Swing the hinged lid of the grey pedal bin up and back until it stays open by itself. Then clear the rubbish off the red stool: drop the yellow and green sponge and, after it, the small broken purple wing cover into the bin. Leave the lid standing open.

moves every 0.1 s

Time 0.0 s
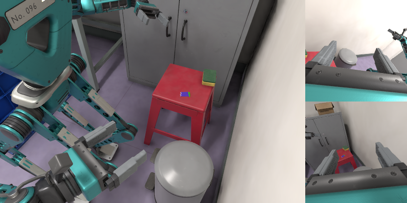C549 R488605313574507567568496426094e383630299 L507623466546507411418464455094e413616488

L500500500500500500460
L500505495501501500460
L500513487504503499460
L500522477506505499460
L499531469508507498460
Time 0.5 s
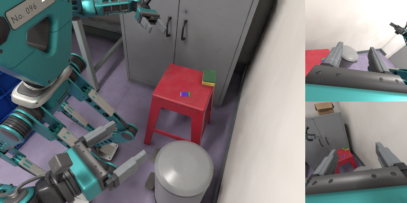C549 R488605313574507567568496426094e383630299 L507629461542511410416467457064e414617487

L499536464510508498460
L500537462511508498460
L499536462511509498460
L499536463511509498463
L500536463511508498500
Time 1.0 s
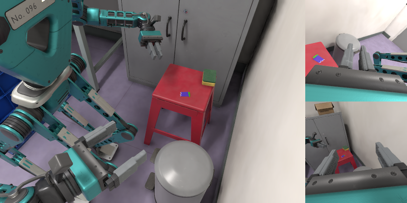C549 R488605313574507567568496426094e383630299 L507649440528527408409479466019e419622484

L499536462510508498500
L499536463510508498500
L500536463511508498500
L500536464511509498500
L499536464511509498500
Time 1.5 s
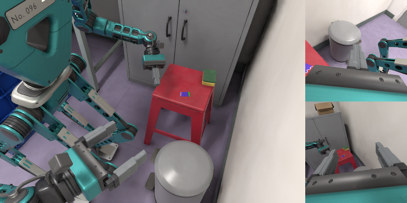C549 R488605313574507567568496426094e383630299 L506671418514546412403489479000e427627479

L499537465510508498500e518512483
L500537465510508498500e519513479
L500537465511508498500
L500538466511508498500
L500539467510508498500
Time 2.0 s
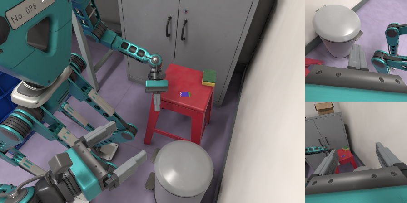C549 R488605313574507567568496426094e383630299 L506692398503562421400496493000e439633469

L500540468510508498500
L500540469511508498500
L500539471511508498500e522507466
L500534476509507498500
L500526482507505498500
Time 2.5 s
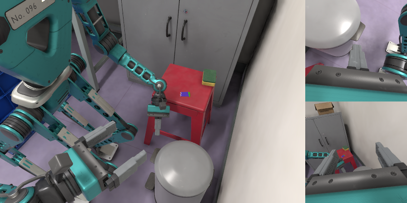C549 R488605313574507567568496426094e383630299 L506712383494575434400499508000e451637452

L500515490504503499500
hold
L500501500
hold
hold
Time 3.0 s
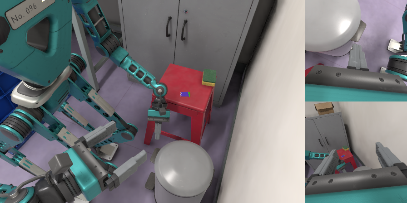C549 R488605313574507567568496426094e383630299 L506715381494577436400500510000e453637448

L500505500
L500513500
L500521498
L500527496
L499527492
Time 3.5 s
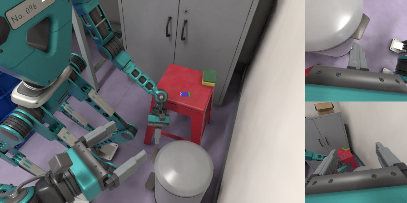C549 R488605313574507567568496426094e383630299 L506725380493576436400500510000e457637442

L499522488
L499516487
L499511488
L499501492
L500489497500499500500
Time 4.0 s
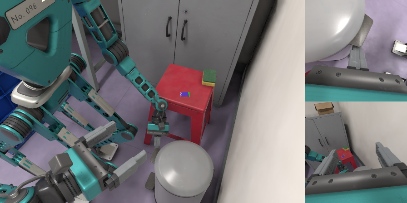C549 R488605313574507567568496426094e383630299 L505730374494576436400500509000e464634432

L500476500499498500500
L501463498499497500500e471509529
L504454495498496500500e475506525
L508450492497495500500e483502520
L512450489496495500500e492500513
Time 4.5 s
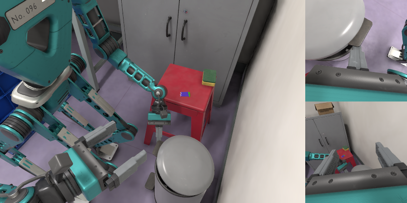C549 R488605313574507567568495426094e383630299 L508708372499575434400500502000e452638445

L515450487496495500500e498500506
L519451485497495500500e504499501
L523453484497495500500e510498495
L528455483496495500500
L532458482496496500500
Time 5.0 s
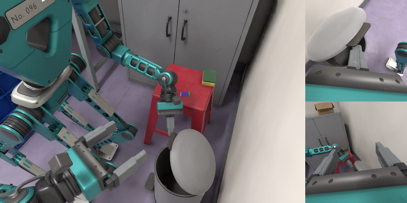C549 R488605313574507567568495426094e383630299 L520683365506571430400500492000e455637446

L536462481497496499500
L539466480497495499500
L541471480497495500500e529489476
L544475480497495500500e530486474
L545479480497495500500e532482474
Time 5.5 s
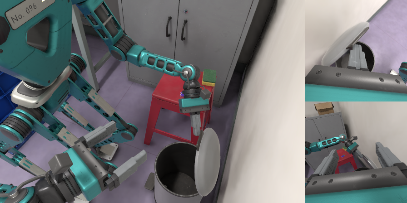C549 R488605313574507567568496426094e383630299 L542667354512567427401500483000e471631434

L547483480498494499500e533478473
L544488481498495499500e531476474
L537494484498496499500e527476477
L528498489498497500500
L519499492499497500500
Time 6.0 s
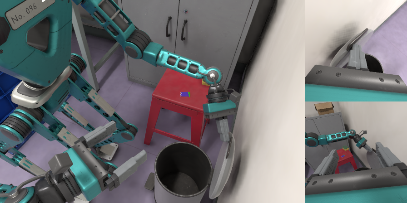C549 R488605313574507567568496426094e383630299 L561662346518565426403499477000e487619421

L511500495
hold
hold
L500500501
hold
hold
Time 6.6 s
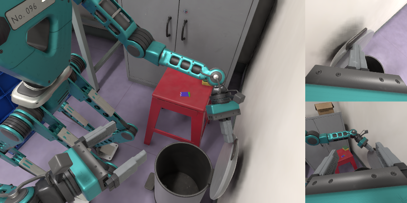C549 R488605313574507567568496426094e383630298 L564662345519564426403500475000e489616419

hold
hold
L498502511504501499500
L495505524508503498540
L494507536512504498540
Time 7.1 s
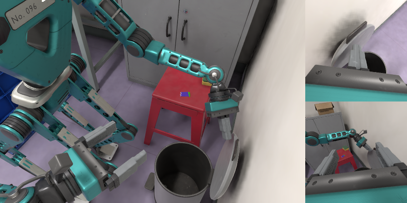C549 R488605313574507567568496426094e383630298 L563663350519568430403503477000e488618423

L494507545515505498540
L496507550517506498540e498505527
L498507551517506498540e500502525
L500506551517506497540e501500525
L501506552517506497540
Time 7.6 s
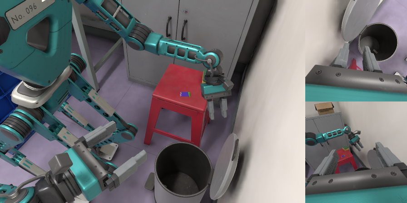C549 R488605313574507567568495426094e383630299 L562667377517586452401513489041e488620438

L502506551517506498540
L504506552518505498534
L505505551517505497500
L506505551517506497500e502495519
L506507551517506498500e501495516
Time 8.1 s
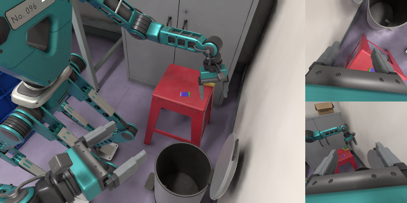C549 R488605313574507567568496426094e383630299 L564670405518596480402519506084e489618451

L506507551517505498500
L507507551518505497500
L507508551518506497500e504488521
L507510551517506497500e504488520
L507511551517505497500e503488518
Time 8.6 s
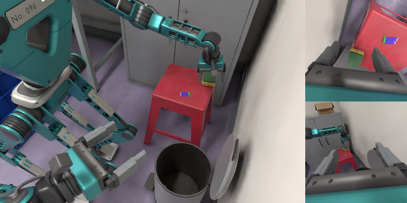C549 R488605313574507567568495426094e383630299 L568674433523597510405520523084e490613461

L506513548517505498500e503490514
L506513546516505498500e503490512
L504512537513505498500e502493508
L502509525509503498500e501495505
L501505512505501499500
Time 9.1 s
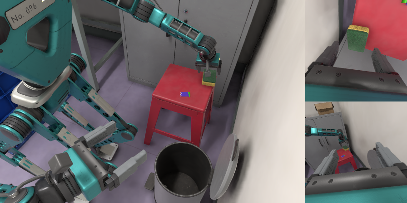C549 R488605313574507567568495426094e383630299 L570681455528590533408516535084e492608467

L501502504
hold
hold
hold
hold
L504505508
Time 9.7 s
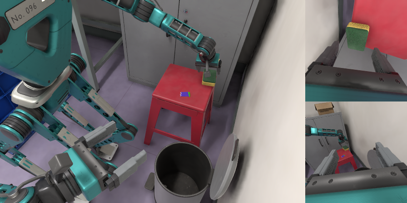C549 R488605313574507567568496426094e383630299 L571681456528590534408516536084e492608467

L509511516
L511523516e508499484
L509531511e511501472
L507529508
L504521505
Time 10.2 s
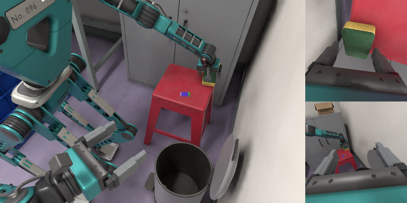C549 R488605313574507567568495426094e383630299 L575695463528590534408515536084e496608455

L502511502
hold
hold
L500500500500500500464
hold
hold
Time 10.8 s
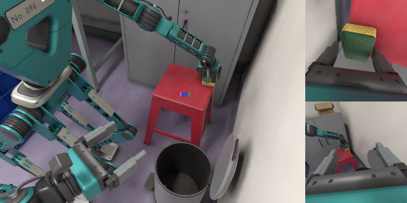C549 R488605313574507567568496426094e383630299 L576696463528590534408515536083e497608450

hold
hold
hold
hold
hold
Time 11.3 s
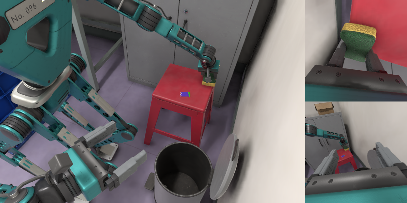C549 R488605313574507567568496426094e383630299 L576696463528589534408516536050e497608450

L499499500
L499489499
L499479497
L498474494
L497477492
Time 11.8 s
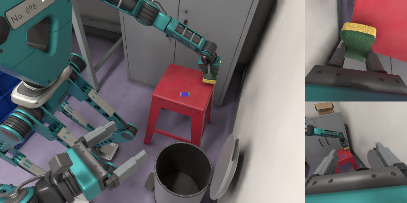C549 R488605313574507567568496426094e383630299 L575690462529589534408516536049e495607460

L498486495
hold
hold
hold
hold
L496496490
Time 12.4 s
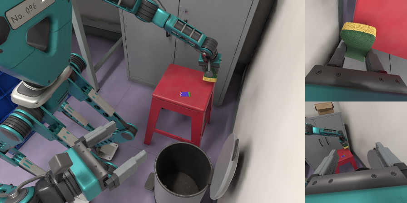C549 R488605313574507567568496426094e383630299 L574685461528590534408516536049e495606463

L490492479
L485492468
L481494459
L478496453
L478498453
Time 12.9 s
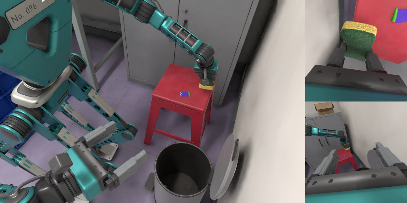C549 R488605313574507567568496426094e383630299 L567682445529589534408516536049e493608464

L478502453499499500500e504503486
L478505452497498500500e504503484
L478507452493495499500
L478509452489492498500
L479511451487490498500e496509485
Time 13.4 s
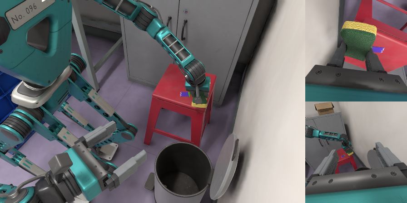C549 R488605313574507567568496426094e383630299 L554684419528591529406519529049e493612455

L479512451487490498500e498507484
L479514452487491498500
L479517452486491498500e494510482
L480519454487490497500e494509480
L480521455487490497500e495507478
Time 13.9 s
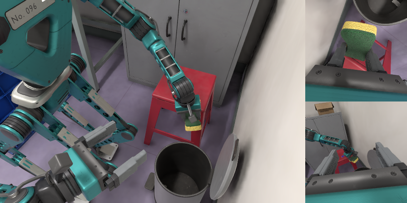C549 R488605313574507567568495426094e383630298 L542693390529595509404529503049e491617445

L481523456487491498500e494508477
L482526457487491498500e493508475
L482530460487491498500e493506473
L484534463487490497500e491505470
L487538468487490497500e487505465
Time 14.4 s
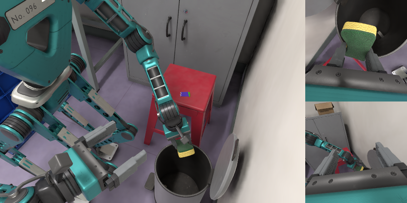C549 R488605313574507567568496426094e383630298 L533706369532594493407530481049e487620430

L490540474487491498500e483504460
L494534483490493498500e482503462
L497524491493495498500e482502467
L499513496496498499500
hold
